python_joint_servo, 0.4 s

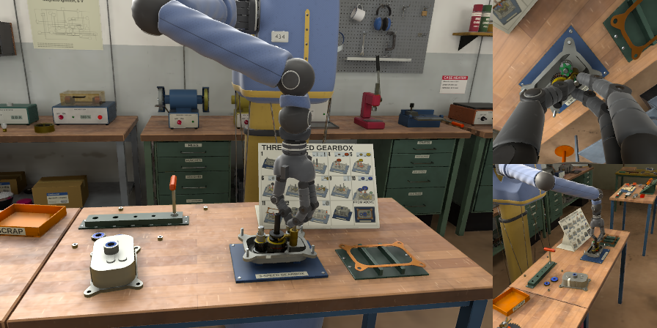R joints 88 26 -109 91 -67 -3 107, 800 -90 125, 3 4 -100, 67 74 5, 0, tips 0 -10 177, 15 13 178, -15 4 176. Torso joints 920. Base. Camera 1659 -273 552, -95 6 -31, 6 100 2
arm.servo_j([1.537, 0.457, -1.910, 1.593, -1.169, -0.059, 1.873])
arm.gripper.move(0.000)
arm.move_thumb(0.000, -0.010, 0.177)
arm.move_index(0.015, 0.013, 0.178)
arm.move_middle(-0.015, 0.004, 0.176)
torso.move(0.920)
base.move(0.000, 0.000, 0.000)

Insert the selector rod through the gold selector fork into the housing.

arm.servo_j([1.523, 0.453, -1.913, 1.582, -1.161, -0.067, 1.865])
arm.move_thumb(0.000, -0.003, 0.173)
arm.move_index(0.015, 0.002, 0.174)
arm.move_middle(-0.015, 0.003, 0.175)
